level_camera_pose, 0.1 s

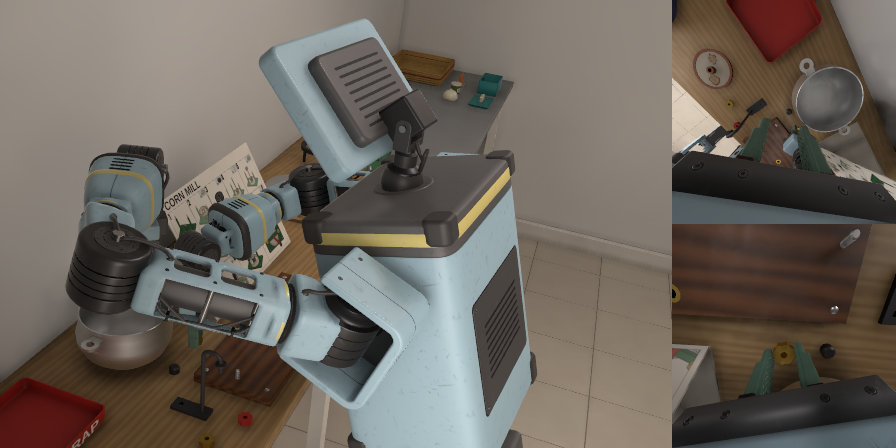R -198 975 1278, 0 100 0, -6 0 -100, 29. L -279 742 1153, -1 100 1, -37 -1 93, 39. Base. Camera 1020, 5 47 88, 99 -10 0
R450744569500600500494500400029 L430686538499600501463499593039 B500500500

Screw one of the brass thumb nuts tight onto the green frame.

R452737574500600500490500400000
